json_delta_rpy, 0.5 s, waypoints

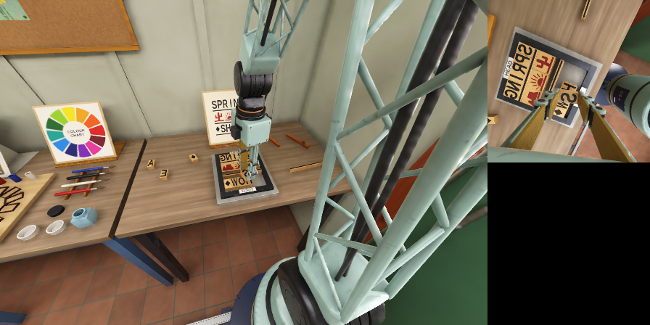R 450 -71 112, 0 3 -100, -100 4 0, 49. Base. Head -29 43. Camera 52 169 584, 64 -36 -68, -49 -87 0

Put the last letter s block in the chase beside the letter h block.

{"arm": {"position": {"x": -7.8, "y": -42.4, "z": -18.2}, "rotation": {"roll": -1.5, "pitch": 0.5, "yaw": -14.5}, "grip": 0.23}, "base": {"forward": 0.0, "left": 0.1, "turn_left": 0.0}, "head": {"pan": 0.1, "tilt": 0.0}}
